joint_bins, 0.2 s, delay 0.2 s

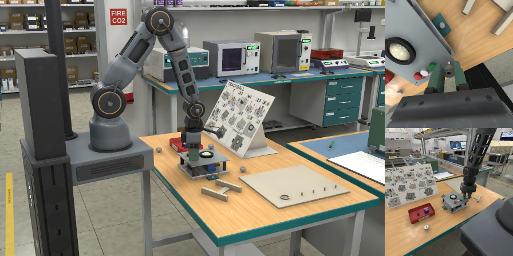R joints 12 28 136 0 16 -161, 364 -62 97, 1 0 -100, -52 -85 -1, 23. Torso joints 555. Base. Camera -352 -1328 666, 47 83 -30, 87 -49 0

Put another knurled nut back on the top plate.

128 132 128 128 125 128 41 128 128 128 128
